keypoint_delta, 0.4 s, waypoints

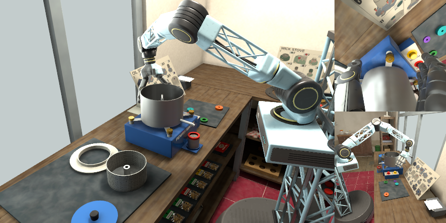R -57 583 1298, 16 96 -22, 95 -9 30, 152, tips 0 -91 177, 30 91 178, 0 90 178, -30 92 178. Base. Camera 755, 1 46 89, 100 -1 0

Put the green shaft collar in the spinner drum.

R511493505507497498489502501t500507500i500490500m500491500r500490500 B500500500
